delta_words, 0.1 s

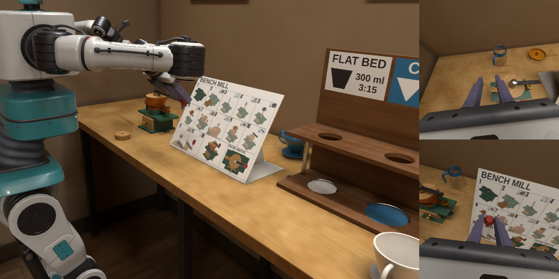R -85 289 1209, 48 68 55, 76 -1 -65, 28. L -291 237 1535, 52 71 48, 67 0 -74, 36. Base. Camera 492, 1 34 94, 100 -3 0

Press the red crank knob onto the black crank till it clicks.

R left 29 up 16 away 52 ccw 12 close 28 L down 1 tipaway 0
